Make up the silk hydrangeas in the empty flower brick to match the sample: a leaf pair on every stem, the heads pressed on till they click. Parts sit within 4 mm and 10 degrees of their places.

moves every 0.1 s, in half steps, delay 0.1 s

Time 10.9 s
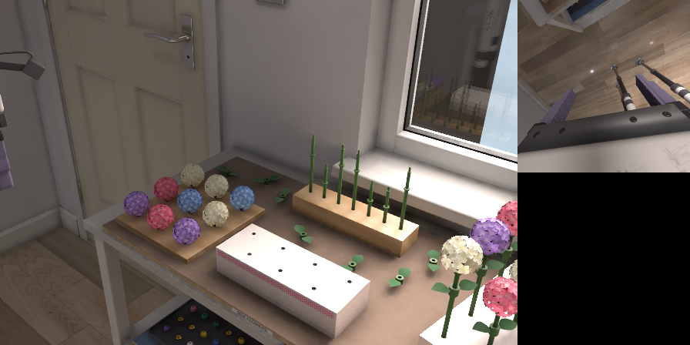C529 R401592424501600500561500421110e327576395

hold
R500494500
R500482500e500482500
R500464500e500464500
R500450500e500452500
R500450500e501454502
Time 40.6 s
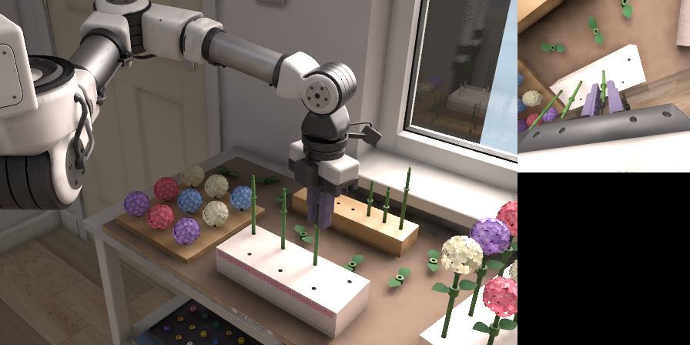C529 R523623437500600500561500421018e443551475

hold
hold
hold
hold
R500476500
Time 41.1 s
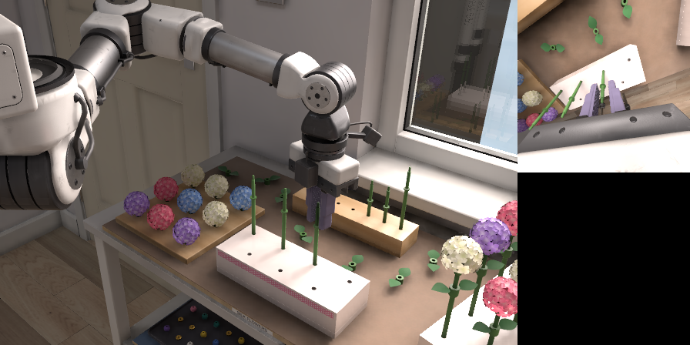C529 R523623437500600500561500421018e443551475

R503450502
R516426512
R532424524
R559448541
R581478558
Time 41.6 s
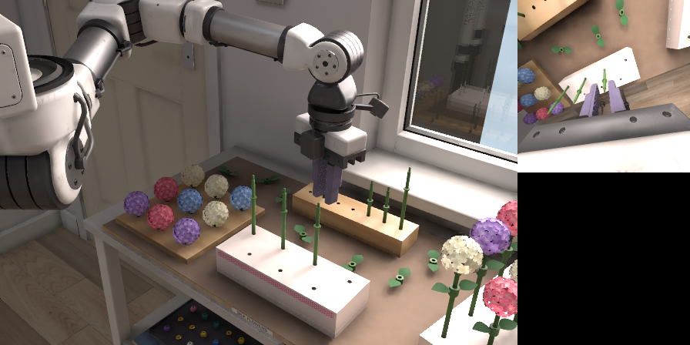C529 R528608440500600500561500421018e446545473

R594494568
R595498570
R593498569
R594498568
R594498568
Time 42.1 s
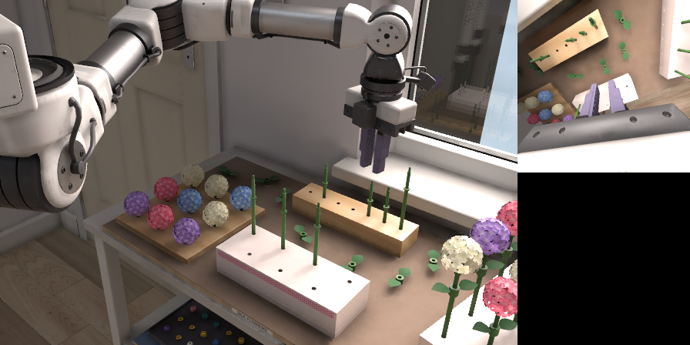C529 R551606457500600499561499421018e464549470

R589502564503500500500
R564516548
R537530527
R515526514
hold
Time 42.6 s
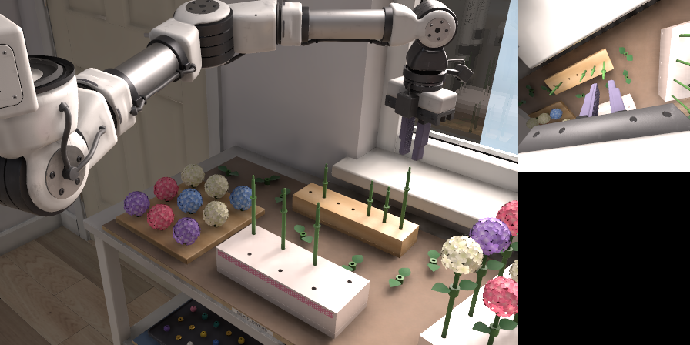C529 R568610469499600499561500421018e478554464

R502502501
hold
hold
hold
R498518499
R500536497
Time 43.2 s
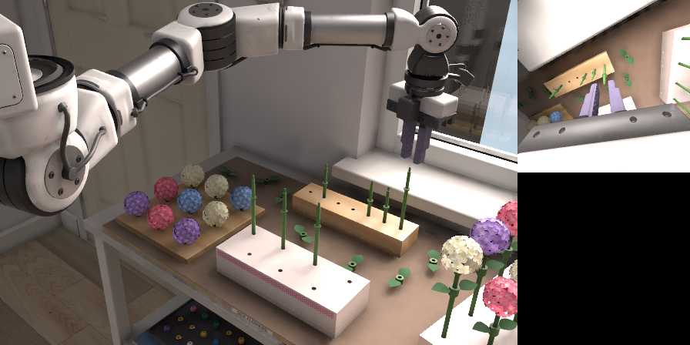C529 R568610469500600500561500421018e478554464

R500550497
R501552498
R500550500
R499540502
R500524500
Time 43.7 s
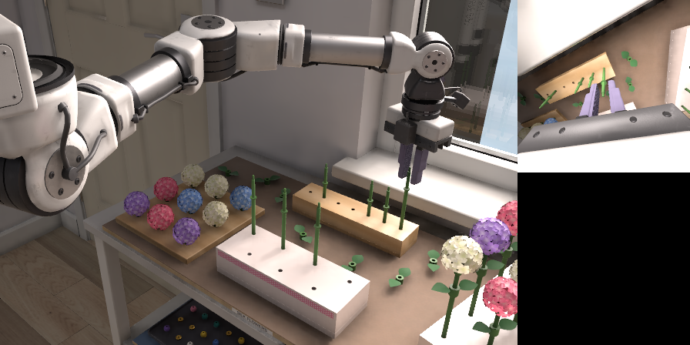C529 R568624469500600500561500421018e478560465

hold
hold
R500498500500500500482
hold
hold
hold
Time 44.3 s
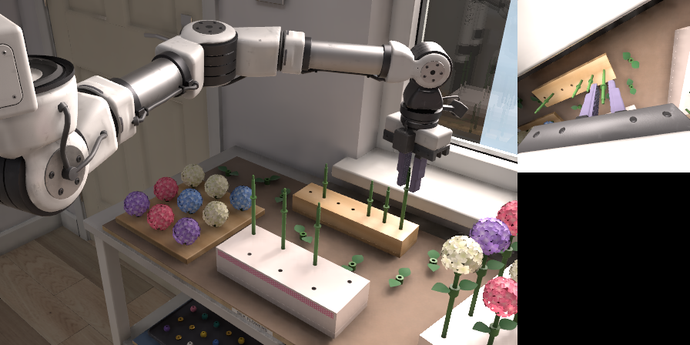C529 R568625469500600500561500421014e478561465

hold
hold
hold
hold
R500480500
R500460500
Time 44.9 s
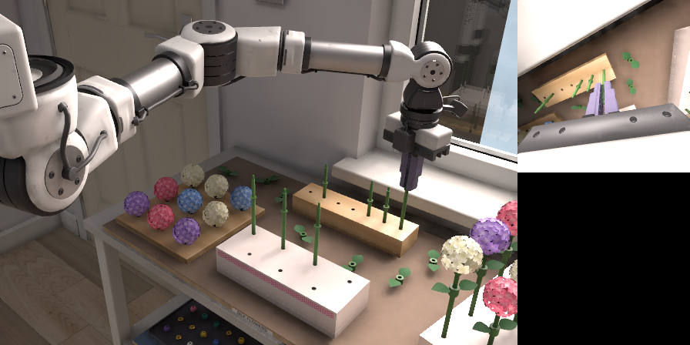C529 R568623469500600500561500421005e478560465

R498442499
R493440492
R480446473
R465456449
R450466430
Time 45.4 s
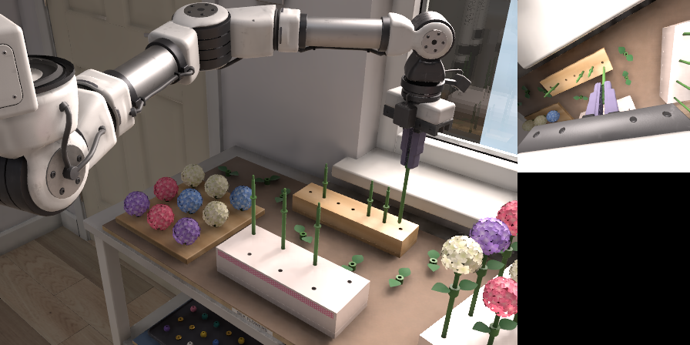C529 R564610464500600500561500421005e474552466

R442472420
R439476415
R439476415e460468507
R439476415e464470505
R438476412e468472503
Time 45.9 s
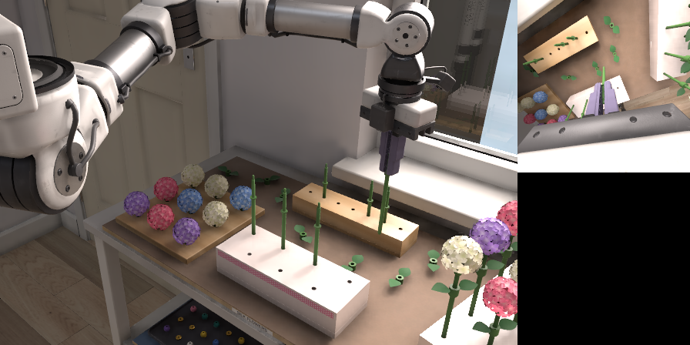C529 R549603443500600501561501421005e463544469

R440478413e472474501
R444482421e478476499
R459502442
R478520466
R491520486
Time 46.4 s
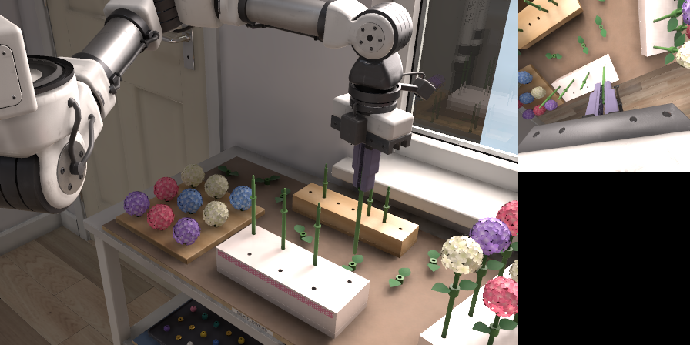C529 R537602425500600501561501421005e458540469

hold
R500500500498500499500
hold
hold
hold
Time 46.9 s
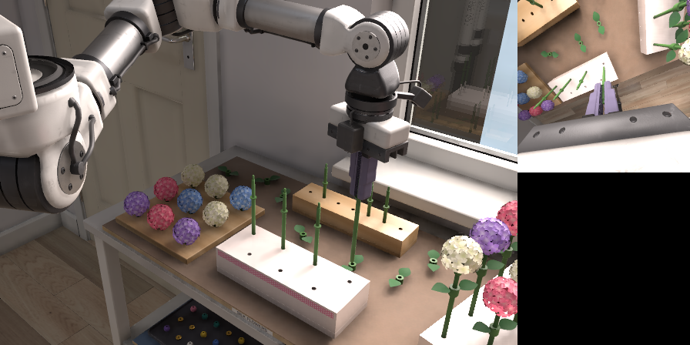C529 R537602425500600500561500421005e458541469

hold
R498518503
R495534506
R492544507
R494540505
R498530503
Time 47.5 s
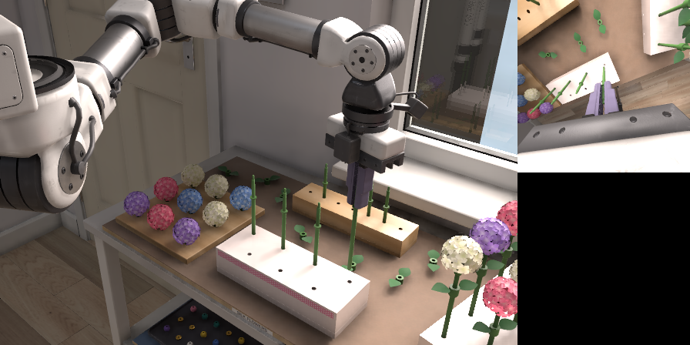C529 R536610426500600500561500421005e457545471

R500520500
R500514500
R500512500
R500510500
hold
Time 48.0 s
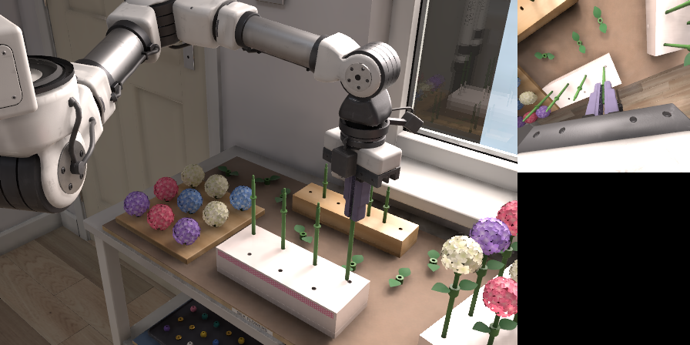C529 R536613427500600500561500421005e458546471

hold
hold
R500502500
R500496500
R500488500
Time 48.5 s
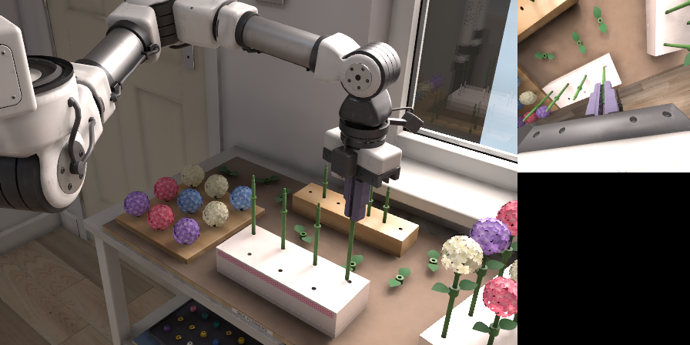C529 R536613426500600500561500421005e458546471

R500482500
R500486500
hold
hold
hold
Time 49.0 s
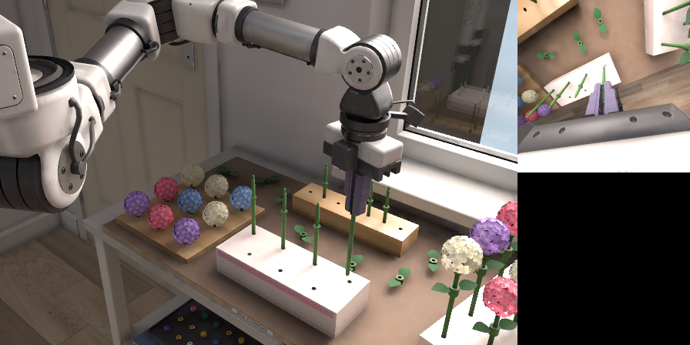C529 R536610426500600500561500421005e457545471

hold
hold
hold
R502504497
R506510492
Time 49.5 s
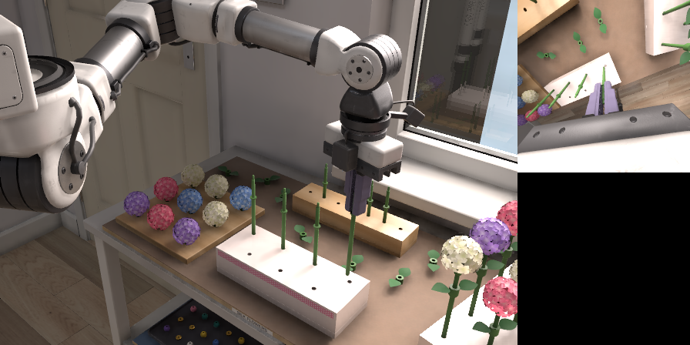C529 R536610426500600500561500421005e458545471

R505514494
R502512497
R500512500
R500510500
R500508500
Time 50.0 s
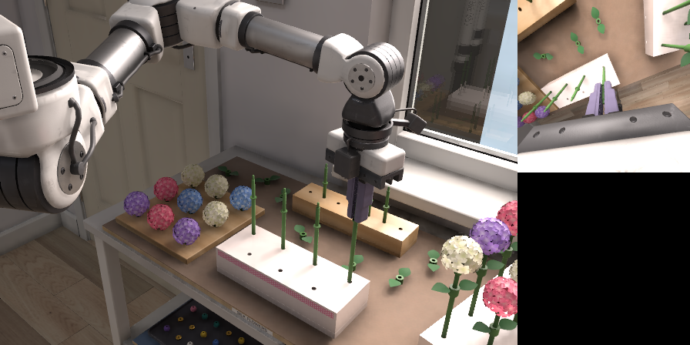C529 R536613425500600500561500421005e459546471

hold
hold
hold
R500518500
R500536500
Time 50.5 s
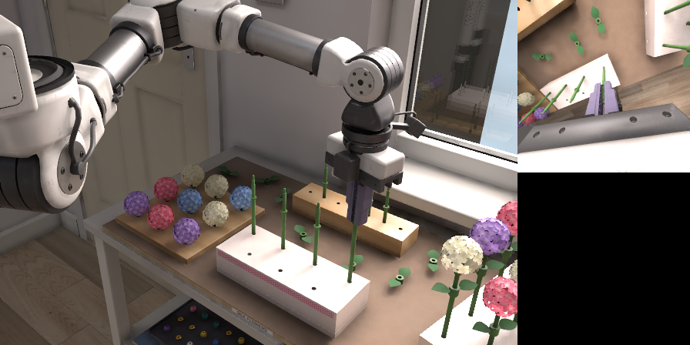C529 R536616425500600500561500421005e459547471

R500544500
R500540500500500500513
R500524500
hold
hold
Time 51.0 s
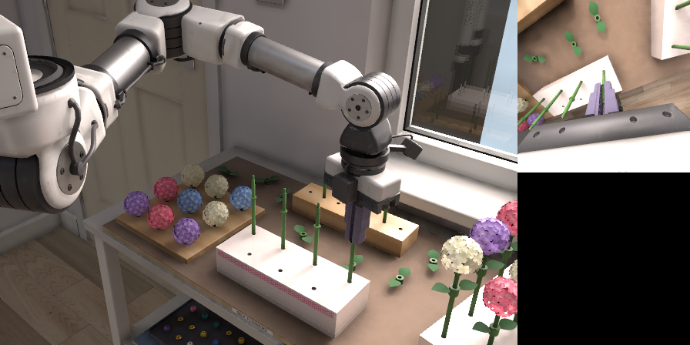C529 R536623425500600500561500421015e460551471

hold
hold
hold
hold
hold
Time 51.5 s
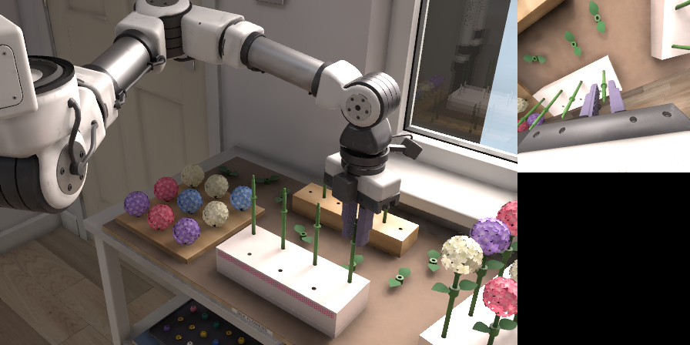C529 R537623426500600500561500421018e460551471

hold
hold
hold
R500480500
R500456500
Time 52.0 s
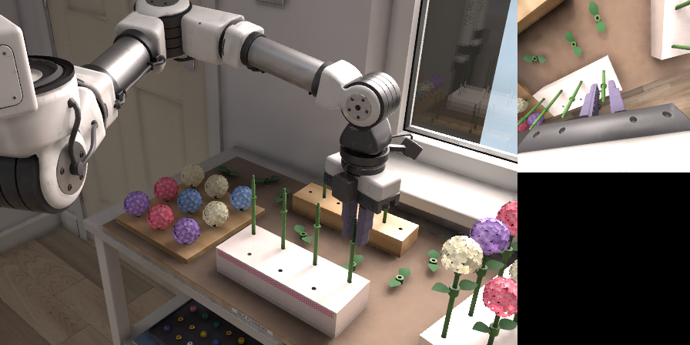C529 R537622425500600500561500421018e460550471

R504430508
R510422520
R523450550
R538488576
R545516591
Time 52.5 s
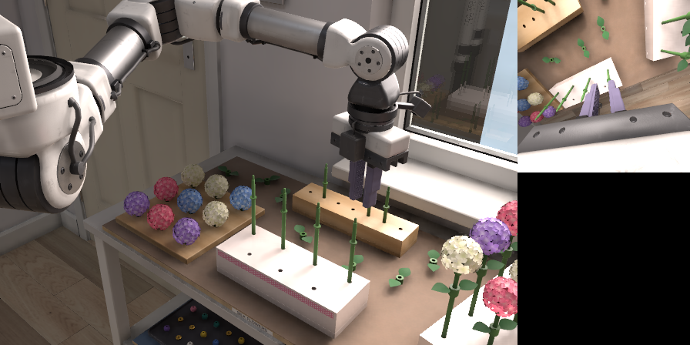C529 R541608435500600500561500421018e458546471

R546524592
R546526592
R546524592
R546524592
R546526592
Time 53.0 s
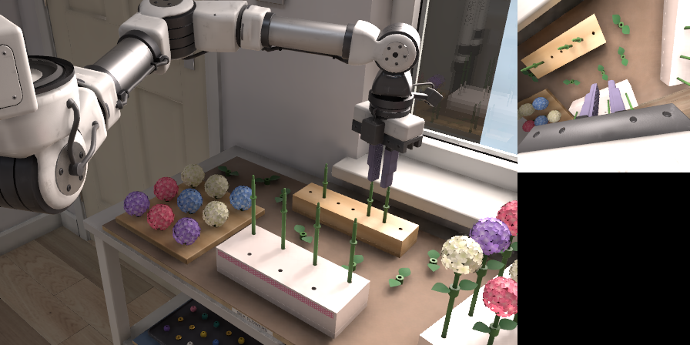C529 R554615461500600499561499421018e464552471

R544532588
R539538579503500500500
R526542552
R514540525
R506526509
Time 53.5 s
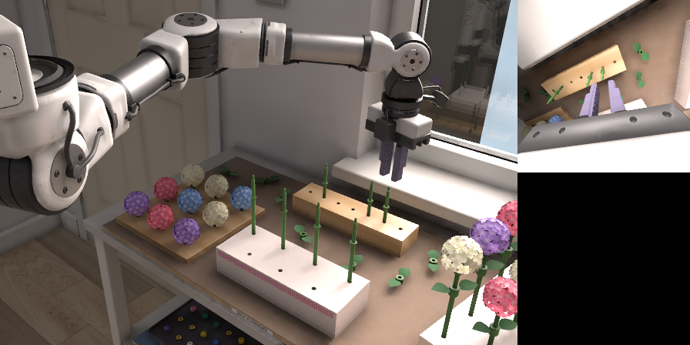C529 R561624475500600500561500421018e471560469

hold
hold
hold
hold
R498516499
R498532499
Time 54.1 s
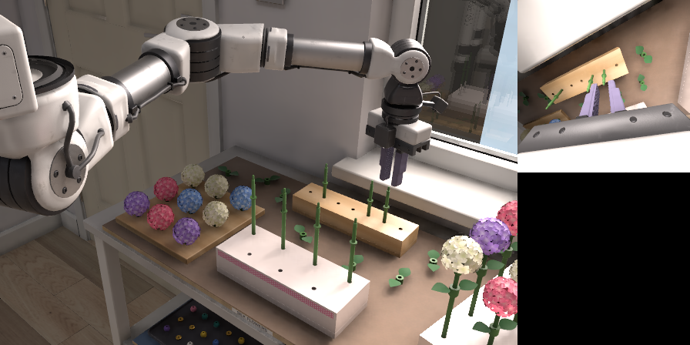C529 R561626475500600500561500421018e471561469

R498548499
R500550500
R501546498
R500536500
R500522500
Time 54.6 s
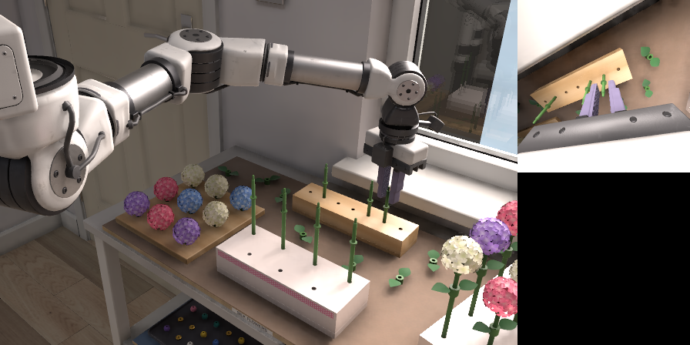C529 R561636475500600500561500421018e472566469

hold
hold
R500498500500500500482
hold
hold
hold
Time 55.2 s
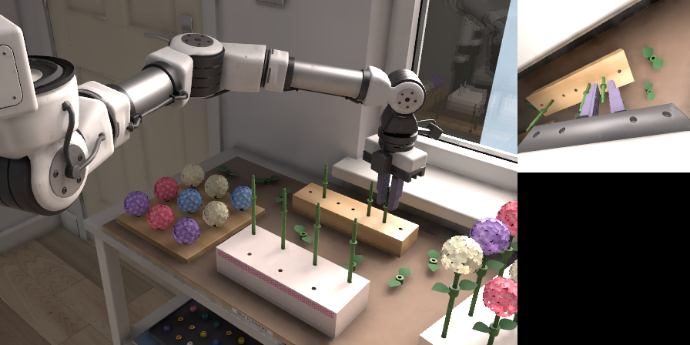C529 R561638475500600500561500421005e472567469

hold
hold
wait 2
R500480500
R500458500
R498442499
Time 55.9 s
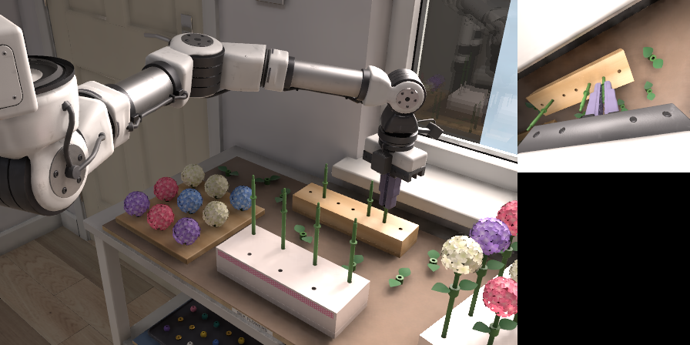C529 R561636475500600500561500421005e471565469

R493440490
R478448469
R459462447
R445474429
R439480417
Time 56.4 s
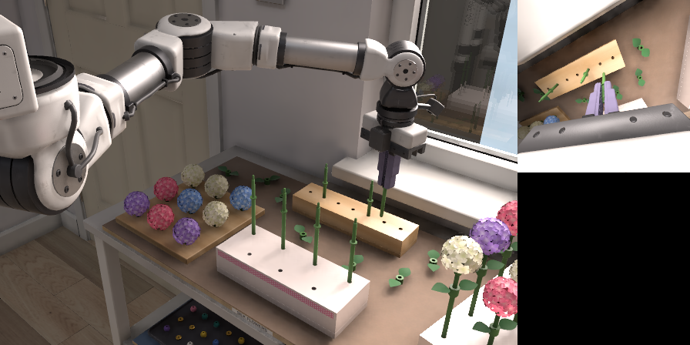C529 R554622465500600501561500421005e464557471

R437482413
R436484412
R436482412
R436484412497500500500
R436484412
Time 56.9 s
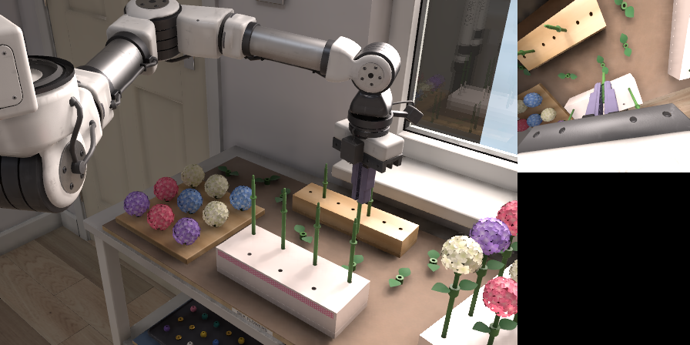C529 R539618445500600501561501421005e453551473

R436484412e476474499
R437484413e482472497
R441490419
R457508441
R475524466
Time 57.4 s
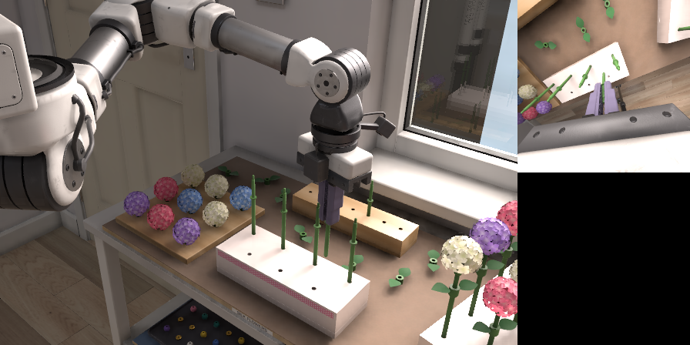C529 R523615423500600501561500421005e449545473

R491522486
hold
hold
hold
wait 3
R502514501
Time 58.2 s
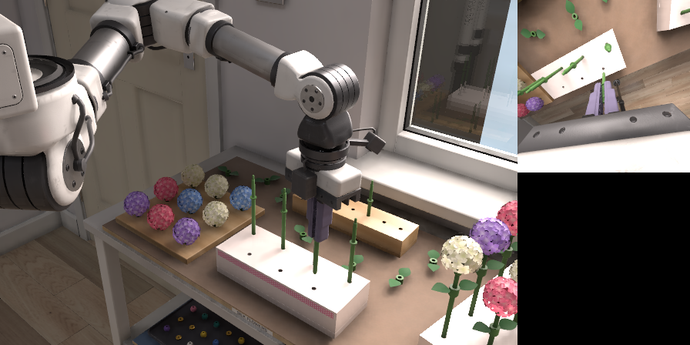C529 R521618421500600500561500421005e449547473

R500528503
R500534503
R499530502
R500522500
R498516499
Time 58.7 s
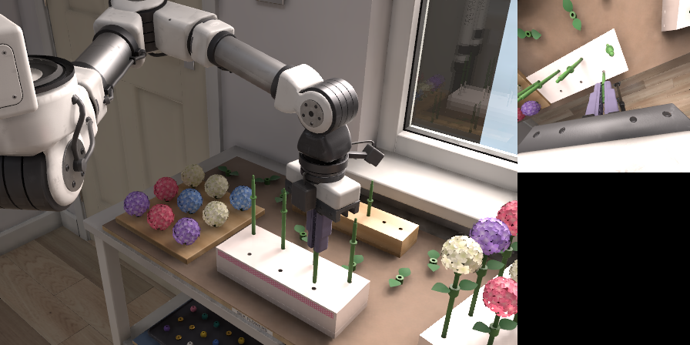C529 R521625421500600500561500421005e450550474

R500514500
R500512500
hold
hold
R500500500
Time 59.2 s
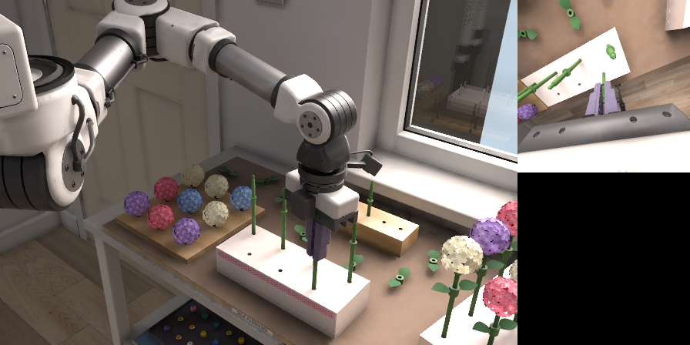C529 R521628421500600500561500421005e450551474

hold
R500504500
R500518500
R500534500
R500542500
R500540500500500500513
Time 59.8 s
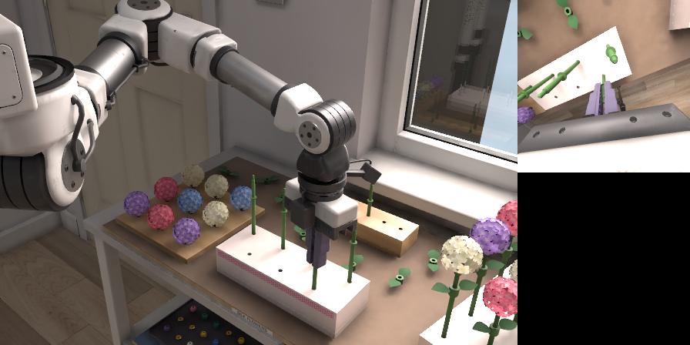C529 R521634421500600500561500421005e452554474

R500524500
R500508500
hold
hold
hold
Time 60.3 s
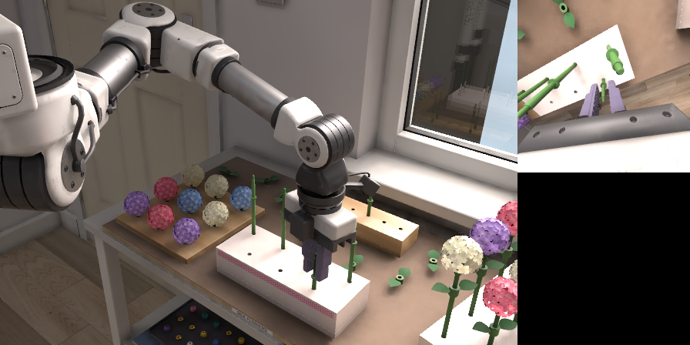C529 R521637421500600500561500421018e452556475

hold
hold
hold
R500478500
R502450501
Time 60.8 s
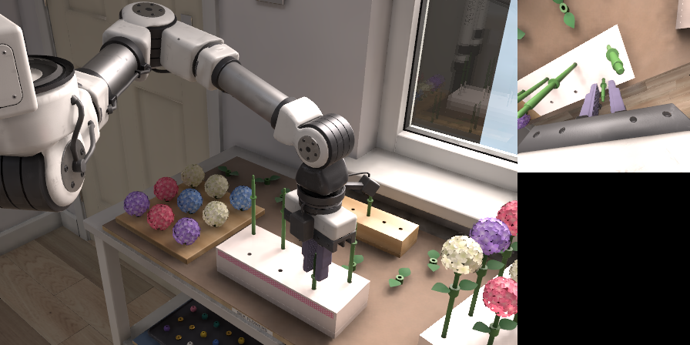C529 R521635421500600500561500421018e452555474

R504420505
R509402514
R518398533
R529408551
R541440573
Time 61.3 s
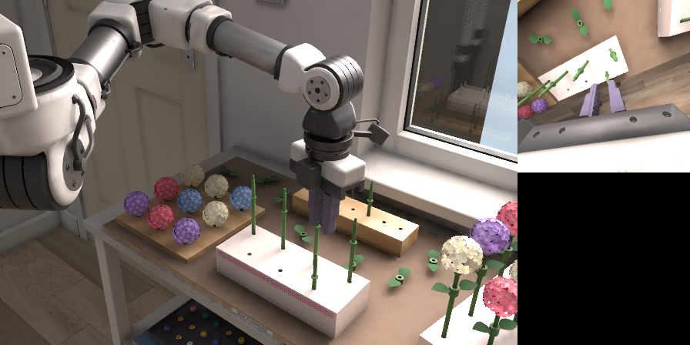C529 R526610429500600500561500421018e447544473

R549474589
R553504597
R554520598
R554528598
R554530598
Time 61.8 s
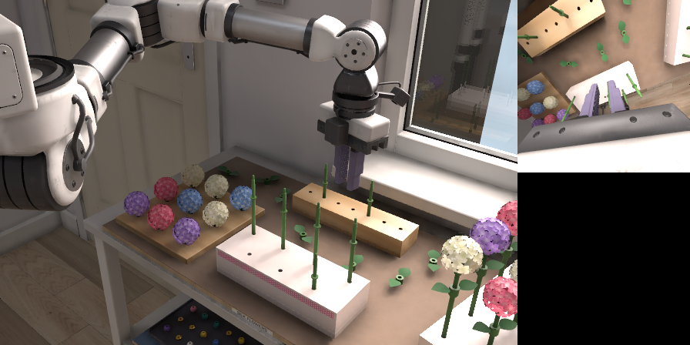C529 R538611451500600499561499421018e451548473

R554532598
R556532599503500500500
R554532598
R550534590
R535538563
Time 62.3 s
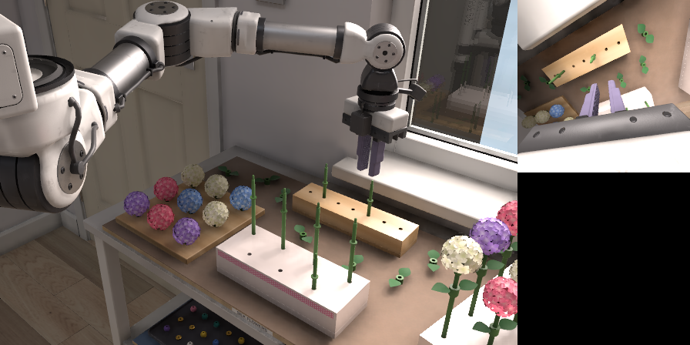C529 R551619476500600499561499421018e462556472

R521542536
R508528516
R502512504
hold
hold
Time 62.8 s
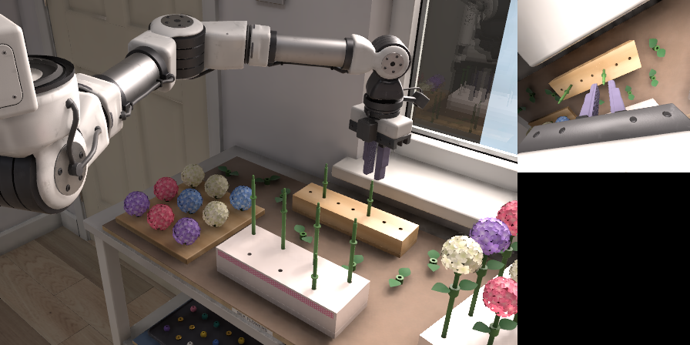C529 R554625481500600500561500421018e464560471

hold
R500514500
R500530500
R500546500
R500550500
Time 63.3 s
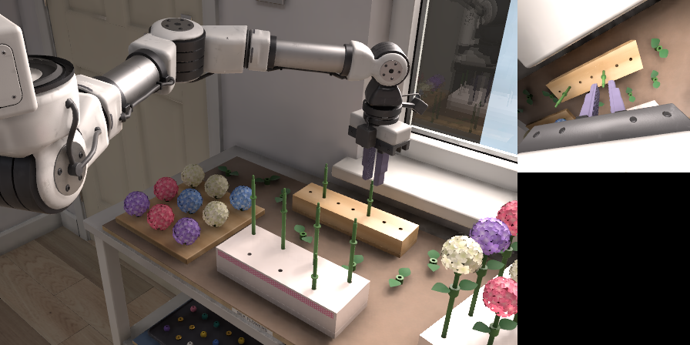C529 R554630481500600500561500421018e465562472

R498546499
R498536499
R499520502
hold
hold
